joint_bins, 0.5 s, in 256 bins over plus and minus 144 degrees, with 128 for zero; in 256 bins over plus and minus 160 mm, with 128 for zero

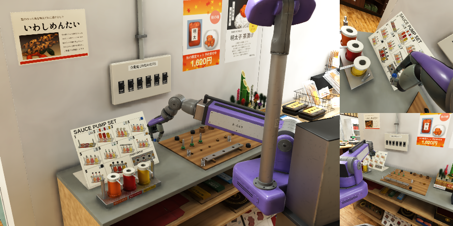R joints -44 100 24 2 -63 -4, 476 434 211, 0 -1 -100, 68 73 -1, 0, tips 15 35 122, 16 61 122, 7 33 70, -8 29 64, -17 31 56. Torso joints 630. Base. Camera -939 933 925, 86 -35 -36, -38 -92 0

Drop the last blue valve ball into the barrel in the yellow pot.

122 125 140 127 131 129 0 128 128 128 128 128 128 128 128 128 128 128 128 128 128 128 128 128 128 128
